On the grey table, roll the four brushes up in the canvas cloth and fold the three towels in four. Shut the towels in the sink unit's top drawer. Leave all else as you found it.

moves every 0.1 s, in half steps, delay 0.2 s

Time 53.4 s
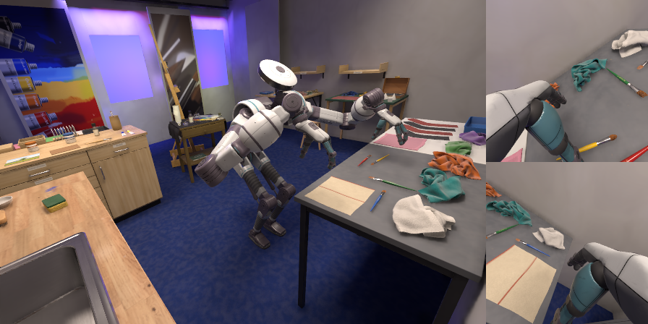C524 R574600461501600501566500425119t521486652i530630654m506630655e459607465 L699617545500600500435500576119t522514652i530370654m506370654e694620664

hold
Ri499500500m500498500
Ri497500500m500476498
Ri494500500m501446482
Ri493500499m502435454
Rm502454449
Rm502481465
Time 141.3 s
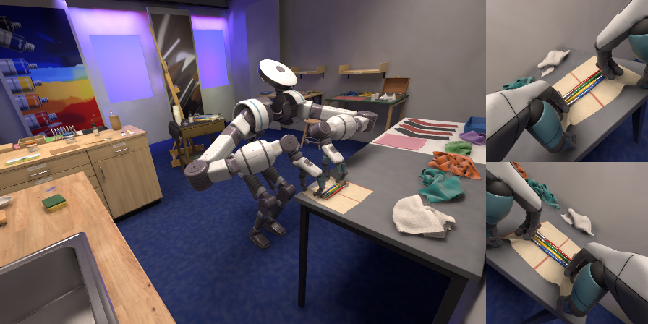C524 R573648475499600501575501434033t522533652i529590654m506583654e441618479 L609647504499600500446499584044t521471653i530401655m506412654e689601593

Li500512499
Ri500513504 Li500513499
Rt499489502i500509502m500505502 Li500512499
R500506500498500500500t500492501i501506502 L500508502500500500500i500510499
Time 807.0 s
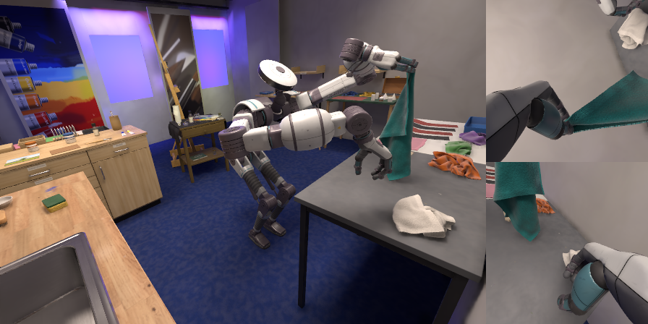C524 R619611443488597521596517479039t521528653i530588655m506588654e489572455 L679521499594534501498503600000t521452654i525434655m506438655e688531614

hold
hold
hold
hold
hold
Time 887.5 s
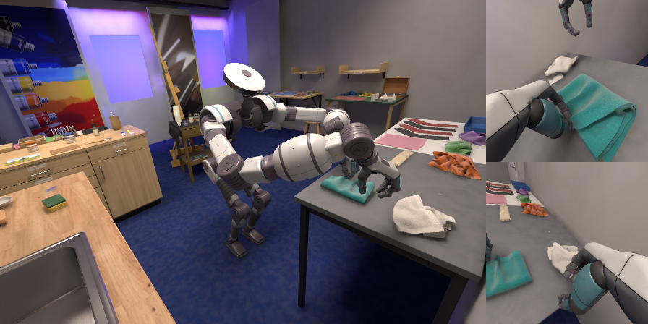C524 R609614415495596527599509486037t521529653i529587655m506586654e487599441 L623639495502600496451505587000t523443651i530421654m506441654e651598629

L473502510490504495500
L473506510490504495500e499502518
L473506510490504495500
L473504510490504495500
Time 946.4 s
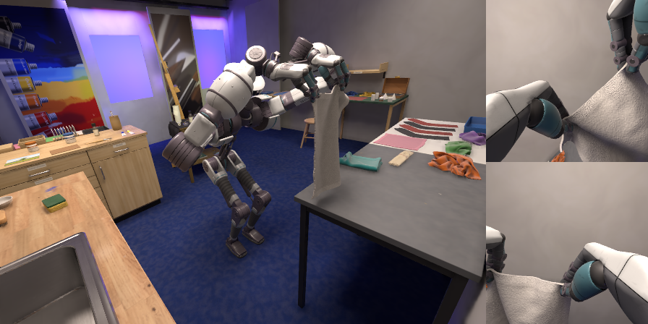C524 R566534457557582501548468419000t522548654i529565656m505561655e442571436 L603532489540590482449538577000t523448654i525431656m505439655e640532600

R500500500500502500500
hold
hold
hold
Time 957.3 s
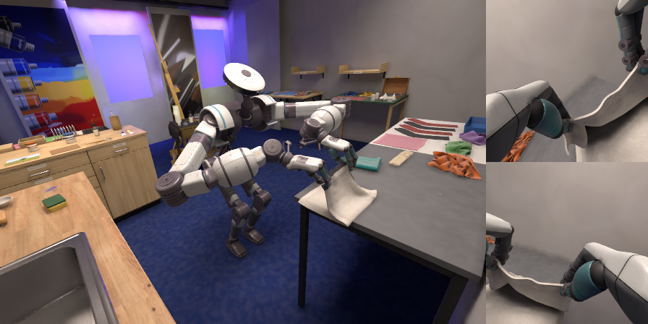C524 R577621442555584494559457431000t522549654i529565656m505561655e419615445 L614621476541589479442543569000t523448654i525431656m505439655e649578596

R476540528489500489500 L476542528489500491500
R476540528489498489500 L476540528489500491500
R476540528489498489500 L474538528489500489500
R476538528489500489500 L476538528489498489500e497530492
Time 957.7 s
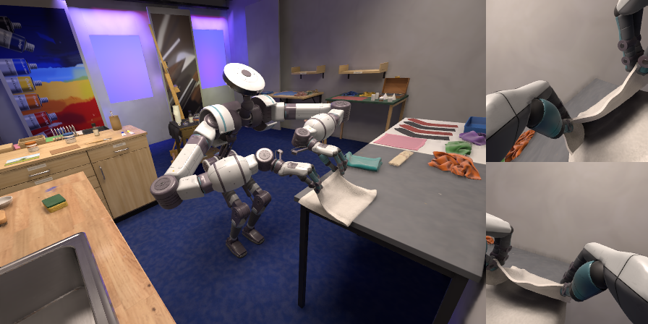C524 R571629449561579487555447435000t522549654i529565656m505561655e411621450 L608629483547583471445553564000t523448654i525431656m505439655e649584597

R476536526489500491500 L476536528489500489500e493530489
R478532526489500491500 L478532526489500489500e493530489
R480532527489500491500 L476534526491500491500e493530487
R480530525491500491500 L478530522491500491500
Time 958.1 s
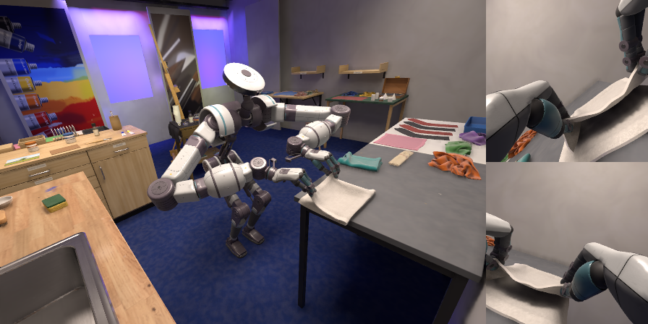C524 R566637454566573481551438441000t522549654i529565656m505561655e404627456 L603636488553577464449563559000t523448654i525431656m505439655e649591596

R487520515494500494500e483512517 L487520513
L496508506
L502500500500498500500
hold
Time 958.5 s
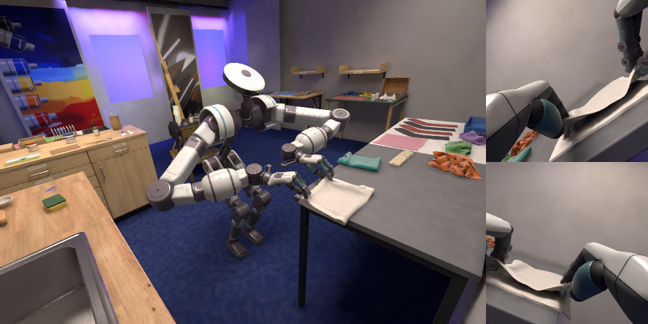C524 R562642459570567476547431445000t522549654i529565656m505561655e398632461 L599642493557571459453569555000t523448654i525431656m505439655e648597594

L500500500
hold
hold
hold
R498504502502500502500 L503502508500504506500
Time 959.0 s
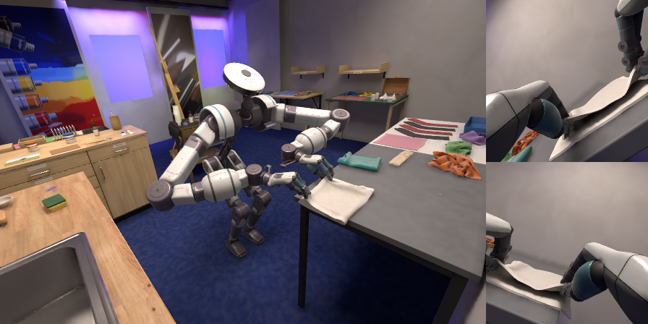C524 R563642459570567476547431445000t522549654i529565656m505561655e399632461 L599642493557571460453569555000t523448654i525431656m505439655e648597594

R496508504504500504500 L505504518499508510500
R495508508506500506500 L508506525499510514500
R495508508508500507500 L506506523501510514500
L503504514
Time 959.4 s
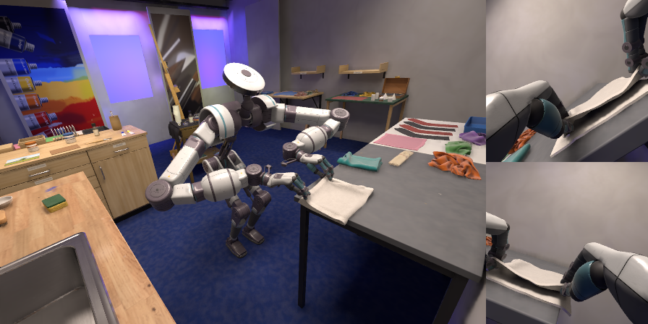C524 R562643459569569477548433444000t522549654i529565656m505561655e398631461 L600643495553574458452567556000t523448654i525431656m505439655e649597599

R498502500 L500502504500502504500
hold
hold
hold
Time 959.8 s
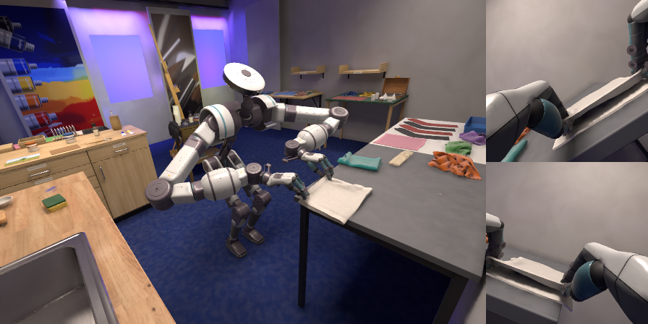C524 R561644460567571479550436442000t522549654i529565656m505561655e398630460 L600644497547577456450564558000t523448654i525431656m505439655e650596607

Rt502526489i499483492m502495496 Lt502477490i504519492m501505496
Rt500508496i500498498m501507499 Lt500496497i504505497m501494499
Rt499491499i501511500m501517501 Lt498512499i503490500m501487499
Rt500487499i501516500m500515500 Lt496516500i501491499m501485500
Rt500486500i500513499m500513500 Lt497516500i501491499m500485501
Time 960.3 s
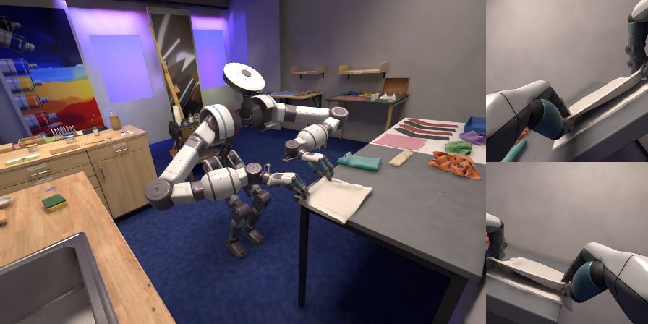C524 R561644460567571479550436442000t521549653i529568656m506566654e398630460 L600644497547577456450564558000t524449653i529429655m506436653e650596607

Rt500493500i500505499m500505500 Lt499507500i500496499m500493501
Rt500498500i500499499m500501500 Li500499500
Rt500501500i500498500 Lt500503501
Lt500500501i500499500
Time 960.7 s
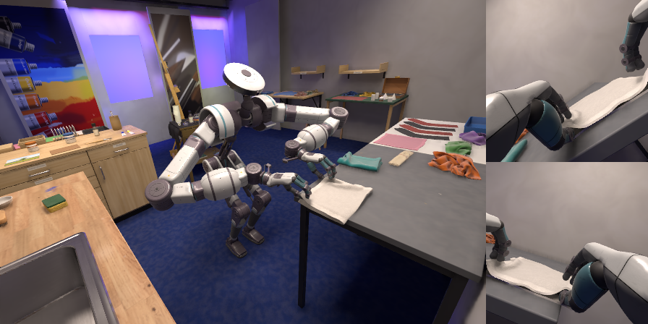C524 R561644460567571479550436442024t521536653i530580654m506580654e398630460 L600644497547577456450564558022t521462652i530420654m506420654e650596607

Lt500496499i500501499m500501499
Lt501492498i500504499m500503499
hold
Lt501494499i500504500
Lt500498500i500502500
Lt500501501i499500500
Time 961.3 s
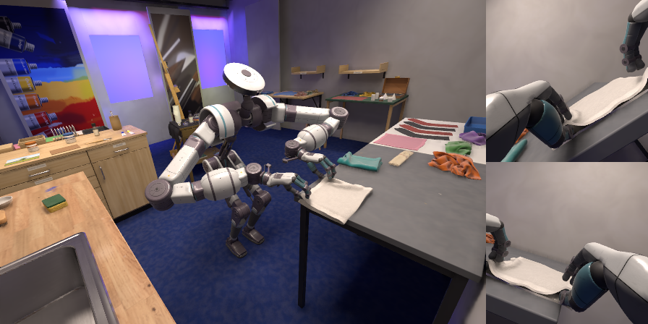C524 R561644460567571479550436442023t521537653i530580655m506580654e398630460 L600644497547577456450564558012t522455651i530424653m506423653e650596607

Lt499503501i500499500
Lt499503501i500498500
R498498504502500502500 L498496504502500502500t499503501i500498501m500500501
R491494509506500504500 L493492510506500504500e502486500
R487490513510500507500 L489490515510500507500t500502501
R487488515509500509500 L485488515509500509500
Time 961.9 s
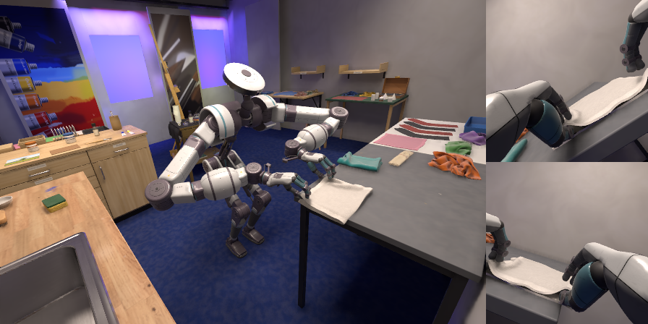C524 R561644460567572480550437441023t521537653i530580655m506580654e398630460 L600643498546578457449563559014t522457652i530422654m506423654e650596607

R487488515509500509500 L485488515509500509500m500501500
R487488517509500509500 L487490515509500509500t500503500m500499500
R489492513507500509500 L489492513508500507500t500504500i500498500m500498500
Lt500504500
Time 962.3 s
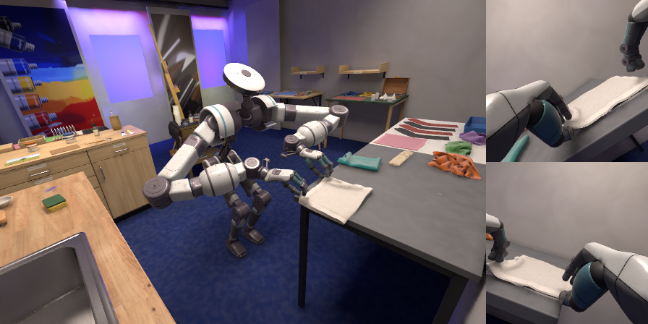C524 R558641464562577486554445436023t521537653i530579655m506580654e398625458 L596641501541583463445555563016t521460653i530422654m506423654e651593608

L500498502502500500500
Lm500499500
hold
R500494500502500500500t500496500i500504500m500504500 L500498500500500502500t500504500i500497500m500496500
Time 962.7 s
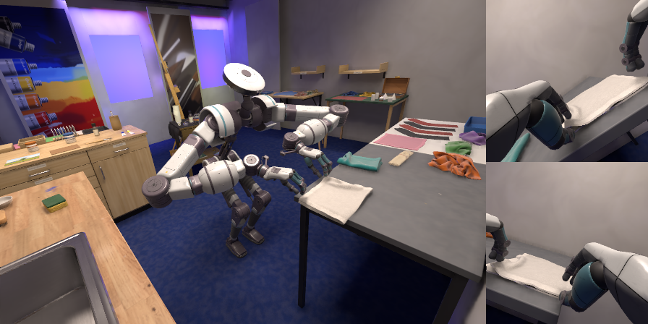C524 R557641465560579487555447436023t521537653i530579655m506580654e398624457 L596641503540585464445553564022t521463653i530420654m506421654e651592608

R500486498504500502500t500492500i500508500m500507500 L500494500502500504500t500506500i500494500m500494500
R500472496508500507500t500489500i500510500m500510500 L502488498504502506500e501482508
R500460494513500511500t500489500i500511500m500511500 L502482498505502508500t500503500e503474510
R501454492517500515500t500489500i500511500m500511500 L504478500509502511500
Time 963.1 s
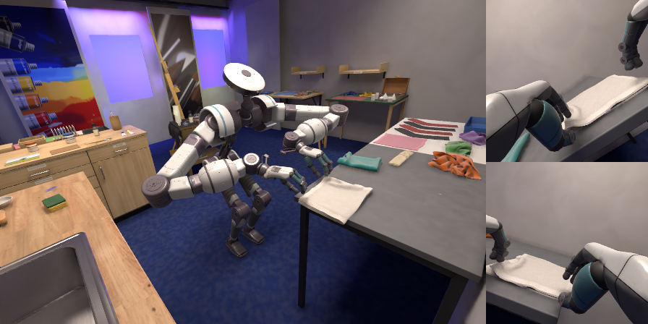C524 R557638465559580489556450434037t521529653i530587655m506587654e399622456 L596639502537586465444551565033t521468653i530415654m506415654e651591609

R499458488517498517500t500491500i500509500m500509500 L504474500511502513500
R499470486511492513500m500505500 L506472498511502515500
R495486480500482504500 L506474500509502517500
R494498471492476495500 L506478500509504515500
